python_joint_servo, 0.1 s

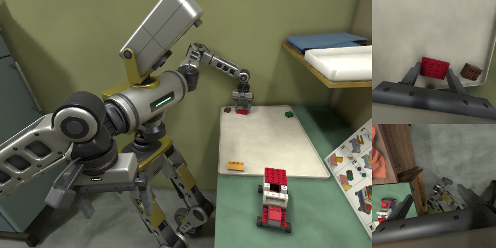R joints 118 83 -85 124 -67 115 -79, 289 -340 270, 0 0 -100, -81 -59 0, 110. L joints 72 122 -102 103 -86 62 -104, 142 593 18, 0 0 -100, -99 -13 0, 62. Torso joints 351. Base. Camera 587 -455 609, -56 66 -51, 80 60 -10
right.servo_j([2.059, 1.447, -1.481, 2.172, -1.172, 2.002, -1.380])
right.gripper.move(0.110)
left.servo_j([1.264, 2.134, -1.785, 1.800, -1.508, 1.079, -1.810])
left.gripper.move(0.062)
torso.move(0.351)
base.move(0.000, 0.000, 0.000)

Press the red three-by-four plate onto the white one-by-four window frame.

right.servo_j([2.059, 1.448, -1.481, 2.172, -1.172, 2.002, -1.382])
left.servo_j([1.255, 2.152, -1.744, 1.817, -1.499, 1.111, -1.810])
left.gripper.move(0.052)
